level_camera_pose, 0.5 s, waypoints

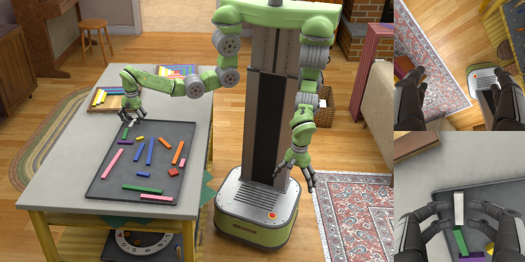R -331 1025 1573, -6 100 1, 96 7 -27, 24, tips 18 -20 131, 18 20 130, -18 20 130, -18 -20 130. L 362 1015 1125, 0 100 0, -80 1 60, 126, tips 18 74 147, 18 -74 147, -18 -74 147, -18 74 147. Base. Camera 1848, -1 57 82, 100 2 0
R417756643494600501596507473024t500500500i500500500m500500500r500500500 L591754531500600500420501560126t500500500i500500500m500500500r500500500 B500500500

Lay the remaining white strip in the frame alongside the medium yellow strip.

R417759643493600501596507473021t500503500i500498500m500498500r500502500
